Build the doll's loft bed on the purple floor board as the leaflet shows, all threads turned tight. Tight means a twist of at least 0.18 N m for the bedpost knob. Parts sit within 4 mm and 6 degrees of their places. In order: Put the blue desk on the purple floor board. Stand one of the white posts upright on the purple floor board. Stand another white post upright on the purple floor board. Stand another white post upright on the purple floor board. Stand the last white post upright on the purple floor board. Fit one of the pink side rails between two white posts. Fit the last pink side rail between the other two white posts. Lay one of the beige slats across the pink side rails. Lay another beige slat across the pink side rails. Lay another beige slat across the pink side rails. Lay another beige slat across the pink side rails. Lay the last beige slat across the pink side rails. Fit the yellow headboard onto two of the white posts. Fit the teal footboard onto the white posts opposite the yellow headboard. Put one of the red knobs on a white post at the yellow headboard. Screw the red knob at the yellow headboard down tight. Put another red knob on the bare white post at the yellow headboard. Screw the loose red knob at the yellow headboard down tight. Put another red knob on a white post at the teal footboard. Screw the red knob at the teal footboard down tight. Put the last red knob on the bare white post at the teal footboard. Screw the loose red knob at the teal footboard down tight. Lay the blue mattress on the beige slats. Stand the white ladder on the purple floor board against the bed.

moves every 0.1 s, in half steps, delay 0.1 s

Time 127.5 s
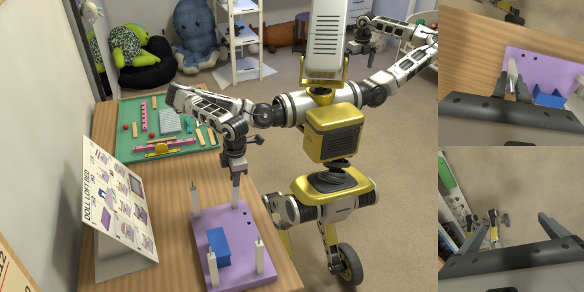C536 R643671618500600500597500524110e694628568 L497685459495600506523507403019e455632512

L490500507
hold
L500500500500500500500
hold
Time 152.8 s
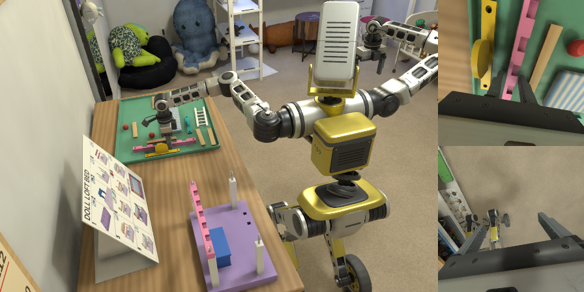C536 R647671600500600500597500524110e698628550 L427721565500600499486501599030e498653569

hold
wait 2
L500480500
L501456498
L506434492500496500500
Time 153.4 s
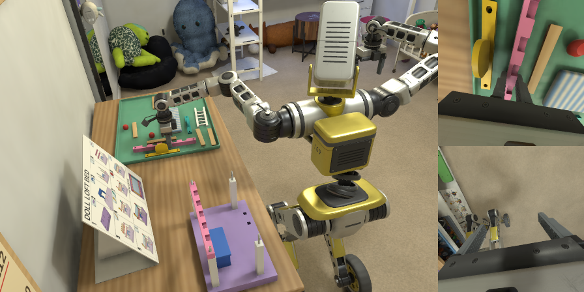C536 R647671600500600500597500524110e698628550 L427719565500600499486501599019e498652569

L511424482500492500500
L524426455500484500500
L539434428500474500500
L551446412500468500500
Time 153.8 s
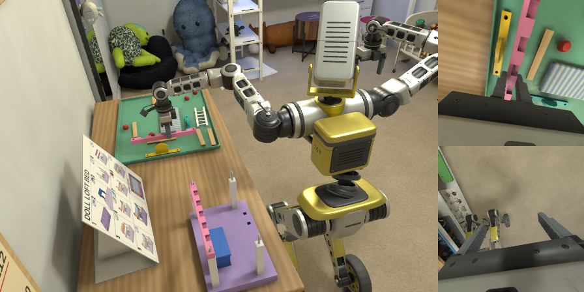C536 R647671600500600500597500524110e698628550 L430704559499600500479500598019e502644569

L553454405499466498500e526462496
L555458404499464498500e521464494
L555458403499464498500e514468492
L555458403498466501500e508474491
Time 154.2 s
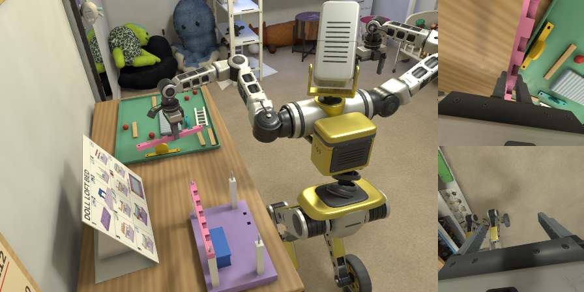C536 R647671600500600500597500524110e698628551 L442693539499600500455499589019e508635569

L555460403498466501500e500472487
L555460404499464498500
L555458403499464498500
L553458403498464499500
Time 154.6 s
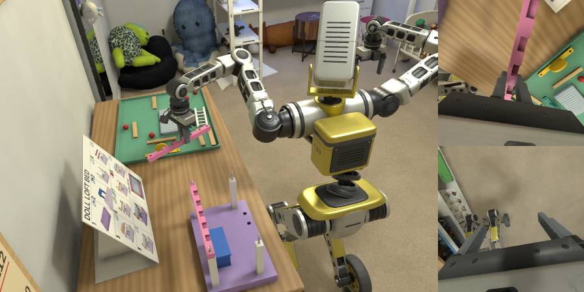C536 R647671600500600500597500524110e698628550 L454683518499600501433499574019e508628566

L552458401498464499500
L547458399499464498500
L545460397499464498500
L544468395498464499500
